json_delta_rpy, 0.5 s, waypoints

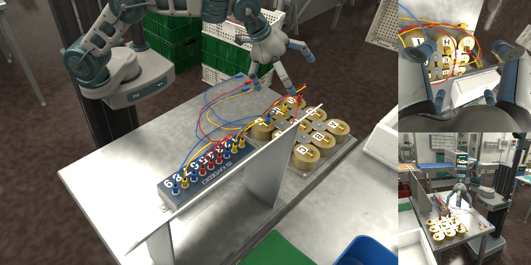R 592 271 198, 29 47 -84, 51 67 55, 150, tips 0 -84 157, 84 0 157, 0 85 157, -84 0 157. Base. Camera 1009 -427 717, -53 46 -71, 66 75 -1

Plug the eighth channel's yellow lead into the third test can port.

{"arm": {"position": {"x": -38.5, "y": 47.1, "z": 0.0}, "rotation": {"roll": -19.5, "pitch": -20.5, "yaw": 53.6}, "thumb": {"thumb_x": 0.0, "thumb_y": -0.2, "thumb_z": -0.1}, "index": {"index_x": 0.4, "index_y": 0.0, "index_z": -0.1}, "middle": {"middle_x": 0.0, "middle_y": -0.5, "middle_z": -0.2}, "ring": {"ring_x": -0.4, "ring_y": 0.0, "ring_z": -0.1}}}
